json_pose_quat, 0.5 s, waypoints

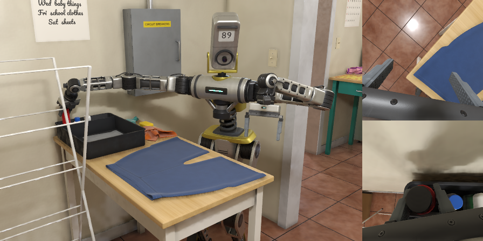R 367 -805 141, -10 -58 -81, -99 17 1, 42. L 425 330 203, 26 2 -97, 8 -100 0, 110. Base. Camera 1662 676 631, -84 -47 -28, -49 87 -1
{"right": {"position": [0.367, -0.805, 0.141], "rotation": [0.239, 0.613, -0.726, 0.198], "gripper": 0.042}, "left": {"position": [0.425, 0.330, 0.203], "rotation": [0.006, -0.990, -0.042, -0.132], "gripper": 0.110}, "base": [0.000, 0.000, 0.000]}

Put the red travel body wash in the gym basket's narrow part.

{"right": {"position": [0.369, -0.805, 0.083], "rotation": [0.236, 0.610, -0.730, 0.197], "gripper": 0.038}, "left": {"position": [0.425, 0.330, 0.202]}}
